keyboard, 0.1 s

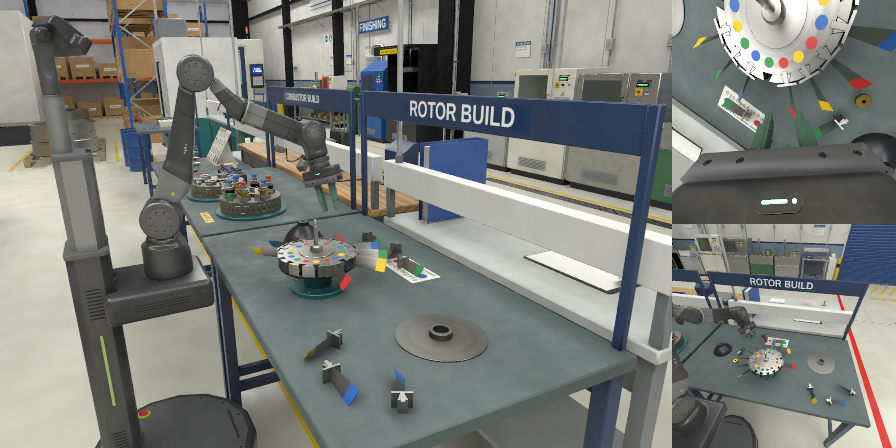R -27 390 1445, 23 97 -11, -87 25 42, 30. Base. Camera 593, -1 29 96, 100 3 0

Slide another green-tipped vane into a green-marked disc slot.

> d7 r2 w16 e4
